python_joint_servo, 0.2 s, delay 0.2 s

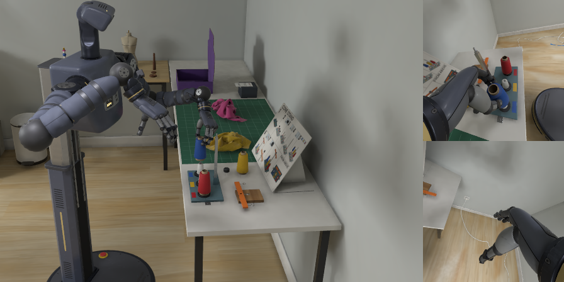R joints 88 78 -56 127 -98 91 -134, 440 -321 1249, 0 0 -100, 100 0 0, 96, tips 15 -12 123, 21 106 124, 4 106 125, -13 107 122, -28 104 102. L joints 2 44 2 112 77 -80 -15, 420 264 964, -22 -26 -94, -78 63 0, 37, tips 15 -20 124, 24 -73 125, 5 -73 125, -10 -43 56, -22 -42 51. Torso joints 793. Base. Camera 972 -1667 1903, -23 88 -42, 96 26 2
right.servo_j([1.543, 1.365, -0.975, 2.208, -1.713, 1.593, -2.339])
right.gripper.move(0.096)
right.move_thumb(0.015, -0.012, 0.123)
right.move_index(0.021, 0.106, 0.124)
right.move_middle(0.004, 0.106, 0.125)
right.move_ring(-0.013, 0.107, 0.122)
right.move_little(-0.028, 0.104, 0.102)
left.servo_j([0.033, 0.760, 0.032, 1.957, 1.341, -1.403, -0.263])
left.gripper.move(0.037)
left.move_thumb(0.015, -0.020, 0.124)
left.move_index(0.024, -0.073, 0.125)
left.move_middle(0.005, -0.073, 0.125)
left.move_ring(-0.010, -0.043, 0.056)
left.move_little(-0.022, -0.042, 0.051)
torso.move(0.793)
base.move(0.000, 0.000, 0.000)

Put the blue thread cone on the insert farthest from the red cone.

right.servo_j([1.543, 1.366, -0.975, 2.209, -1.713, 1.592, -2.339])
left.servo_j([0.034, 0.758, 0.015, 1.951, 1.317, -1.396, -0.267])
left.gripper.move(0.023)
left.move_thumb(0.018, -0.055, 0.113)
left.move_index(0.022, -0.054, 0.120)
left.move_middle(0.005, -0.056, 0.119)
left.move_ring(-0.011, -0.043, 0.056)
